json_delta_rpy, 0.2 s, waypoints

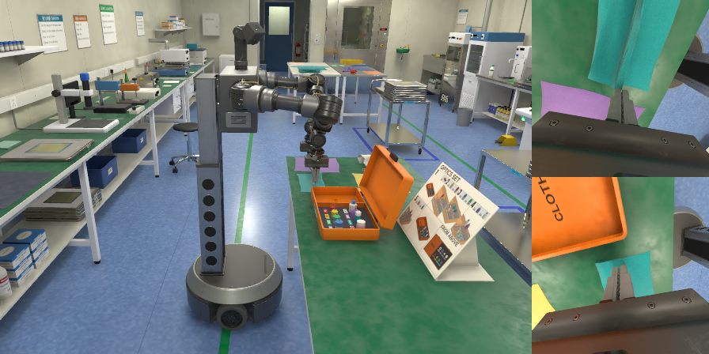R 415 -196 64, 0 0 -100, -100 1 0, 2. L 412 42 64, 0 0 -100, -100 1 0, 1. Base. Camera 158 -2020 784, 1 93 -36, 100 0 1

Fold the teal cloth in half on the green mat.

{"right": {"position": {"x": -14.2, "y": -0.1, "z": -12.2}, "rotation": {"roll": -0.2, "pitch": 0.0, "yaw": 0.2}, "grip": 0.04}, "left": {"position": {"x": -13.7, "y": 0.8, "z": -12.1}, "rotation": {"roll": 0.0, "pitch": 0.0, "yaw": -0.2}}, "base": {"forward": 0.2, "left": 0.0, "turn_left": 0.0}}
